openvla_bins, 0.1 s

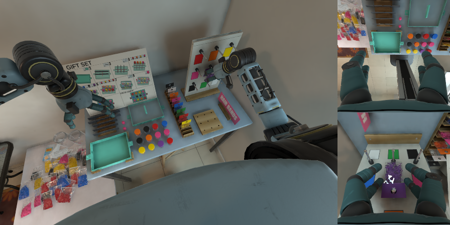R 232 -190 712, -16 2 99, -95 28 -16, 47, tips 19 -32 131, 19 32 131, -19 31 131, -19 -32 131. L -264 11 467, 0 50 87, 95 -28 16, 112, tips 19 66 131, 19 -66 131, -19 -66 131, -19 66 131. Base. Camera 722, 0 -50 -87

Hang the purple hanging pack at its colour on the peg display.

128 128 129 128 128 128 130 128 128 128 128 128 128 128 130 128 128 128 128 128 128 128 128 128 128 255 128 128 128 128 128 128 128 128 128 128 128 128 128 128 128
